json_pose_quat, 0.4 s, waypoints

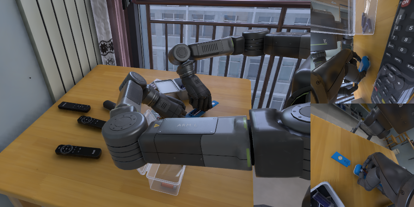R 442 -53 16, 1 7 -100, -99 12 0, 5, tips 18 33 106, 18 61 107, 6 43 74, -10 40 66, -22 39 60. L 453 48 18, -6 -65 -76, 100 -9 0, 13, tips 12 -33 122, 14 -78 123, 7 -45 63, -10 -43 56, -22 -42 51. Base. Camera 51 587 573, 57 -59 -58, -74 -67 -5
{"right": {"position": [0.442, -0.053, 0.016], "rotation": [0.026, -0.664, 0.747, 0.023], "gripper": 0.005, "thumb": [0.018, 0.033, 0.106], "index": [0.018, 0.061, 0.107], "middle": [0.006, 0.043, 0.074], "ring": [-0.010, 0.040, 0.066], "little": [-0.022, 0.039, 0.060]}, "left": {"position": [0.453, 0.048, 0.018], "rotation": [0.232, 0.692, 0.634, -0.255], "gripper": 0.013, "thumb": [0.012, -0.033, 0.122], "index": [0.014, -0.078, 0.123], "middle": [0.007, -0.045, 0.063], "ring": [-0.010, -0.043, 0.056], "little": [-0.022, -0.042, 0.051]}, "base": [0.000, 0.000, 0.000]}

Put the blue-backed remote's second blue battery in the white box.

{"right": {"position": [0.442, -0.053, 0.014], "gripper": 0.000, "thumb": [0.018, 0.038, 0.106], "index": [0.018, 0.056, 0.108], "little": [-0.021, 0.039, 0.060]}, "left": {"position": [0.450, 0.047, 0.011], "rotation": [0.229, 0.694, 0.633, -0.254], "gripper": 0.000, "thumb": [0.022, -0.077, 0.096], "index": [0.025, -0.021, 0.096], "middle": [0.007, -0.045, 0.064], "little": [-0.021, -0.041, 0.051]}}
